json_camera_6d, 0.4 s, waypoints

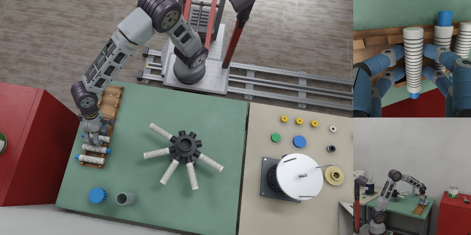R -330 82 1043, -6 63 77, -16 76 -63, 23, tips 18 -17 146, 18 22 147, -18 22 147, -18 -18 146. Base. Camera 1804, 0 -30 -95
{"arm": {"position": [-0.330, 0.082, 1.043], "rotation": [0.986, 0.160, -0.055, -0.158, 0.759, -0.632], "gripper": 0.023, "thumb": [0.018, -0.017, 0.146], "index": [0.018, 0.022, 0.147], "middle": [-0.018, 0.022, 0.147], "ring": [-0.018, -0.018, 0.146]}, "base": [0.000, 0.000, 0.000]}

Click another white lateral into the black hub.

{"arm": {"position": [-0.330, 0.082, 1.043], "rotation": [0.986, 0.160, -0.055, -0.159, 0.759, -0.632], "gripper": 0.002, "thumb": [0.018, 0.019, 0.124], "index": [0.018, -0.029, 0.111], "middle": [-0.018, -0.031, 0.110], "ring": [-0.018, 0.030, 0.112]}, "base": [0.000, 0.000, 0.000]}
